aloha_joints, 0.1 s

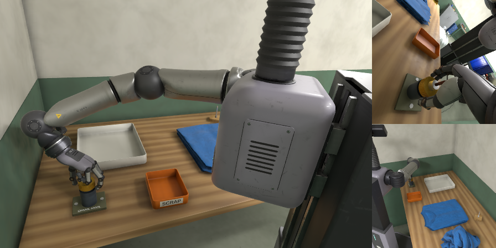R joints 89 3 65 51 125 102 31, 473 -2 80, 0 0 -100, -97 -24 0, 54, tips 12 6 105, 20 72 105, 5 73 105, -8 34 55. Torso joints 813. Base. Camera 68 414 526, 27 -86 -43, -94 -33 7
[1.557, 0.048, 1.132, 0.898, 2.178, 1.776, 0.541, 0.67, 0.012, 0.006, 0.105, 0.020, 0.072, 0.105, 0.005, 0.073, 0.105, -0.008, 0.034, 0.055, 0.813, 0.000, 0.000, 0.000]

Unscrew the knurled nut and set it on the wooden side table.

[1.551, 0.220, 1.185, 1.016, 2.332, 1.561, 1.001, 0.67, 0.012, 0.005, 0.105, 0.020, 0.072, 0.105, 0.005, 0.073, 0.105, -0.008, 0.034, 0.055, 0.813, 0.000, 0.000, 0.000]
